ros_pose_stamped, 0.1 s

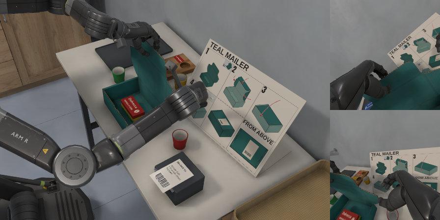R 616 -181 233, -13 70 -71, 98 18 0, 30, tips 15 24 124, 24 69 125, 6 69 125, -10 40 66, -21 39 60. L 576 20 275, 37 7 -93, -91 -16 -37, 17, tips 15 -30 125, 24 -62 125, 7 -62 126, -10 -40 66, -21 -39 59. Base. Camera 266 -939 974, 25 67 -70, 94 -34 1
right_pose: {position: {x: 0.6160, y: -0.1806, z: 0.2334}, orientation: {x: -0.593, y: -0.709, z: -0.245, w: 0.294}}
right_gripper: {position: 0.0302}
right_thumb: {thumb_x: 0.0151, thumb_y: 0.0240, thumb_z: 0.1244}
right_index: {index_x: 0.0237, index_y: 0.0693, index_z: 0.1253}
right_middle: {middle_x: 0.0060, middle_y: 0.0691, middle_z: 0.1254}
right_ring: {ring_x: -0.0100, ring_y: 0.0399, ring_z: 0.0657}
right_little: {little_x: -0.0215, little_y: 0.0387, little_z: 0.0596}
left_pose: {position: {x: 0.5759, y: 0.0202, z: 0.2749}, orientation: {x: -0.753, y: 0.629, z: -0.120, w: 0.148}}
left_gripper: {position: 0.0166}
left_thumb: {thumb_x: 0.0151, thumb_y: -0.0303, thumb_z: 0.1246}
left_index: {index_x: 0.0237, index_y: -0.0624, index_z: 0.1254}
left_middle: {middle_x: 0.0066, middle_y: -0.0616, middle_z: 0.1255}
left_ring: {ring_x: -0.0097, ring_y: -0.0397, ring_z: 0.0658}
left_little: {little_x: -0.0214, little_y: -0.0394, little_z: 0.0594}
base: {forward: 0.0000, left: 0.0000, turn_left: 0.000}

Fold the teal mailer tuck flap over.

right_pose: {position: {x: 0.6159, y: -0.1805, z: 0.2334}, orientation: {x: -0.593, y: -0.709, z: -0.245, w: 0.294}}
right_gripper: {position: 0.0301}
right_thumb: {thumb_x: 0.0152, thumb_y: 0.0238, thumb_z: 0.1244}
right_index: {index_x: 0.0236, index_y: 0.0687, index_z: 0.1254}
right_middle: {middle_x: 0.0060, middle_y: 0.0693, middle_z: 0.1254}
right_ring: {ring_x: -0.0101, ring_y: 0.0402, ring_z: 0.0664}
right_little: {little_x: -0.0212, little_y: 0.0386, little_z: 0.0596}
left_pose: {position: {x: 0.5753, y: 0.0199, z: 0.2708}, orientation: {x: -0.753, y: 0.630, z: -0.120, w: 0.148}}
left_gripper: {position: 0.0156}
left_thumb: {thumb_x: 0.0151, thumb_y: -0.0293, thumb_z: 0.1246}
left_index: {index_x: 0.0238, index_y: -0.0605, index_z: 0.1255}
left_middle: {middle_x: 0.0066, middle_y: -0.0600, middle_z: 0.1256}
left_ring: {ring_x: -0.0098, ring_y: -0.0399, ring_z: 0.0654}
left_little: {little_x: -0.0212, little_y: -0.0395, little_z: 0.0594}
base: {forward: -0.0001, left: -0.0001, turn_left: 0.000}
